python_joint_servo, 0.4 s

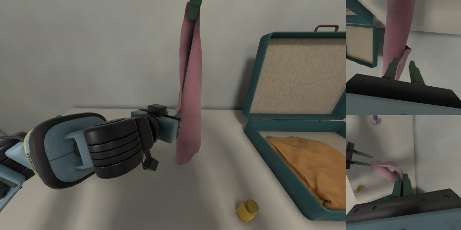R joints 156 4 -72 44 -89 105 127, 577 -48 572, 47 15 -87, 87 11 49, 3. L joints 106 26 -68 133 -154 89 69, 502 4 317, 86 -39 -34, 41 91 0, 32. Torso joints 400. Base. Head 0 34. Camera 205 0 523, 83 0 -57, 0 -100 0
right.servo_j([2.724, 0.066, -1.260, 0.773, -1.561, 1.828, 2.208])
right.gripper.move(0.003)
left.servo_j([1.855, 0.450, -1.185, 2.315, -2.688, 1.548, 1.205])
left.gripper.move(0.032)
torso.move(0.400)
base.move(0.000, 0.000, 0.000)
head.move(0.000, 0.600)

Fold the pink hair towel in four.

right.servo_j([2.725, 0.067, -1.260, 0.774, -1.561, 1.828, 2.210])
right.gripper.move(0.000)
left.servo_j([1.843, 0.440, -1.196, 2.272, -2.708, 1.512, 1.191])
